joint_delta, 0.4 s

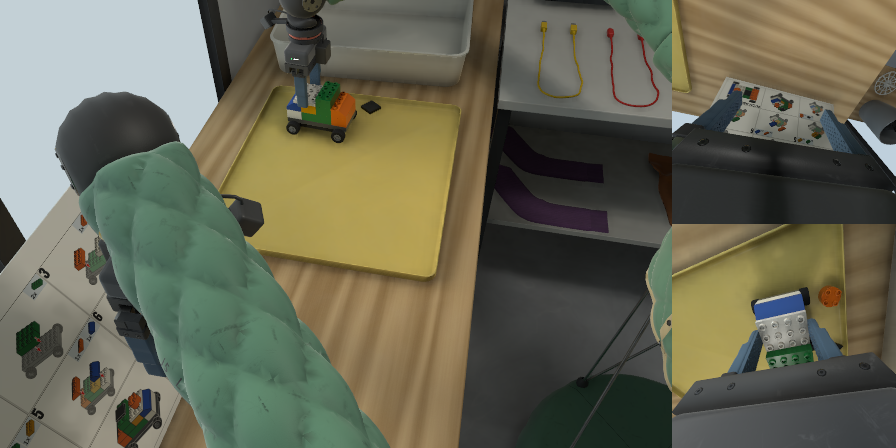R joints 120 51 -123 96 -73 79 46, 813 -366 86, 1 -1 -100, -12 -99 1, 63. L joints 118 51 -99 96 109 -101 45, 773 322 288, 0 0 -100, 0 100 0, 110. Torso joints 452. Camera 539 631 780, 15 -67 -73, -98 -20 -3

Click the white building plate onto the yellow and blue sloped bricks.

R491500497502498491501496 L500498500497501499499500 T498
